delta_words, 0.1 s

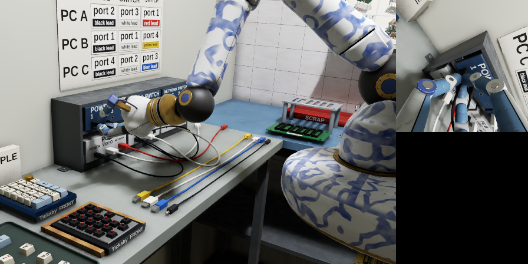R -199 261 875, -81 34 47, 28 -47 84, 2, tips 0 -9 147, 7 3 145, -9 4 147. Base. Camera 383, 2 29 96, 100 -6 0

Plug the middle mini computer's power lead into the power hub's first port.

R left 5 down 2 away 3 tipaway 0 close 1t500506497i494497497m510496495 B500500500
